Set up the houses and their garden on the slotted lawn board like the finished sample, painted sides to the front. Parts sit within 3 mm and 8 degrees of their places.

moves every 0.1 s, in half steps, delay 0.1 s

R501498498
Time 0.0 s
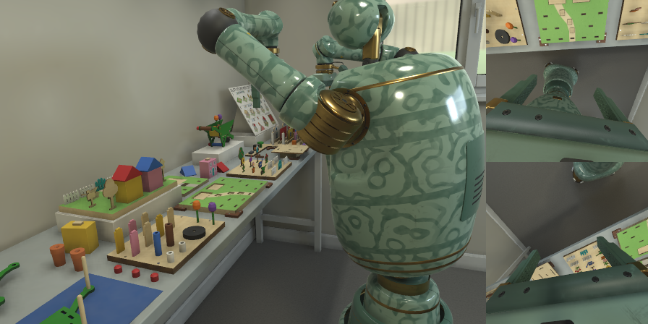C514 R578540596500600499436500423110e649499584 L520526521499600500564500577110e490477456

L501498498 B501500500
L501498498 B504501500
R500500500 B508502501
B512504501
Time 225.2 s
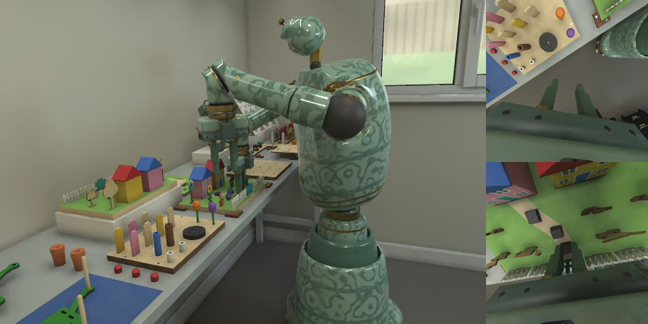C514 R496601540499600500539501592017e490560610 L489558458500600499593501537034e551523428

hold
R500502503
R498502503
R495502504
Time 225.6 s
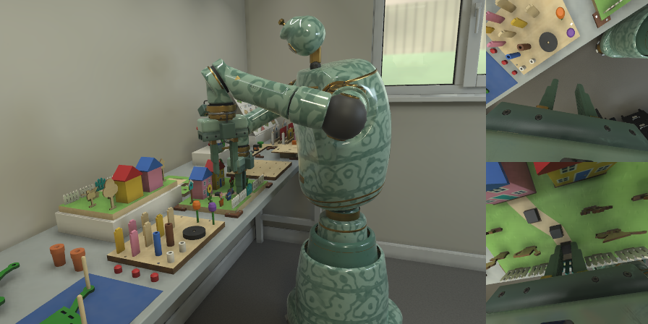C514 R497601540500600499539501592017e491561611 L489558458500600499593501537034e552523428

hold
R494504501
R493504500
R497502498
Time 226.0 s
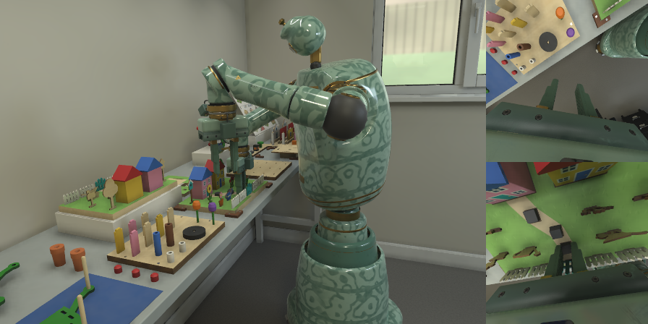C514 R497602540501600499539500592017e491561611 L489558458500600499593501537034e552523428

R498502499
hold
R499504502
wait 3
R499504502
hold
hold
R500500500500500500500
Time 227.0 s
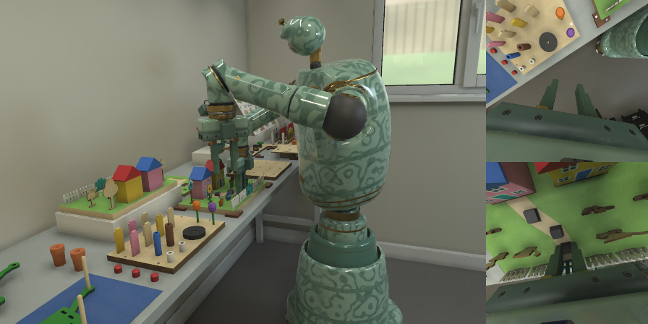C514 R497602540501600499539500592017e491561611 L489558458500600499593501537034e551523428

hold
hold
hold
hold
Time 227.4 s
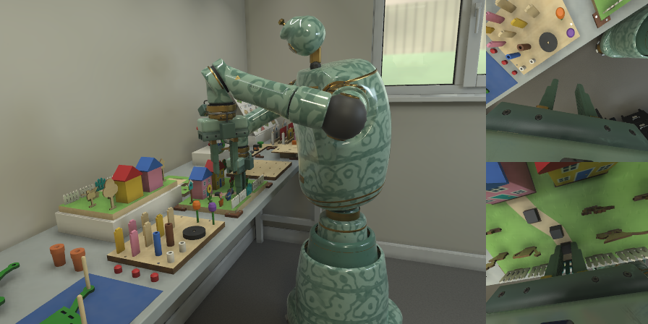C514 R497602540501600499539500592017e491561610 L489558458500600499593501537034e551523428

hold
hold
hold
R500500500500500500513
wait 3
R502496501
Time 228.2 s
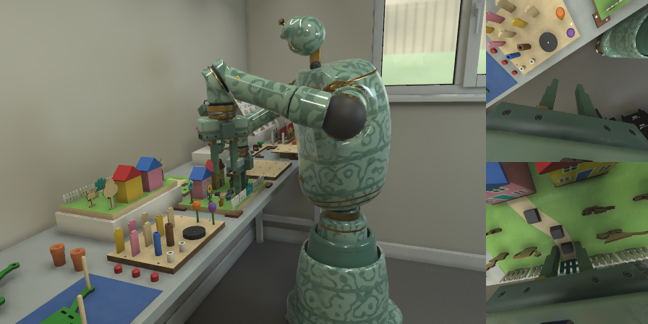C514 R496602540501600500539500592030e491561610 L489558458500600499593501537034e551523428

R500488503
R498476503
R490462503
R480456503499500502500
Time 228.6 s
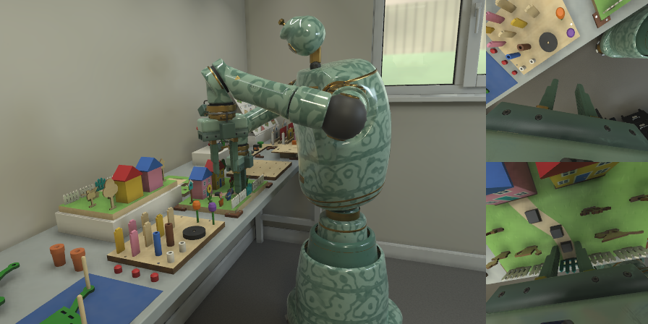C514 R496599540501600500539500592030e490559611 L489558458500600499593501537034e551523428

R465464506
R456480509
R462502507
R478518503502500501500e507520500
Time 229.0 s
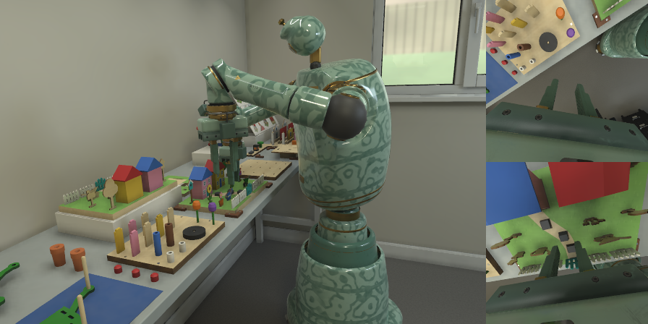C514 R489592541500600499539501592030e487553612 L489558458500600499593501537034e552523428

R492522501e510524497
R499518502
R500510500
R502506501
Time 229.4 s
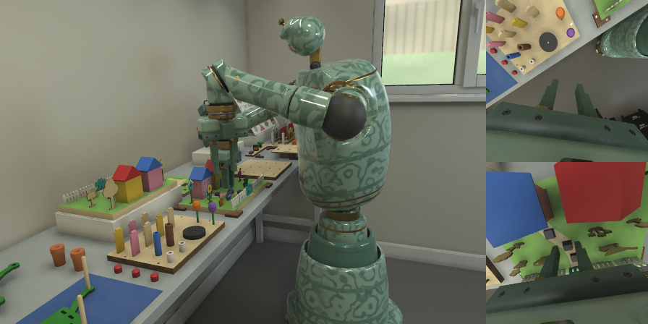C514 R486596541500600500539500592030e488557612 L489558458500600499593501537034e551523428

hold
hold
R500498500500500500470
R501500498
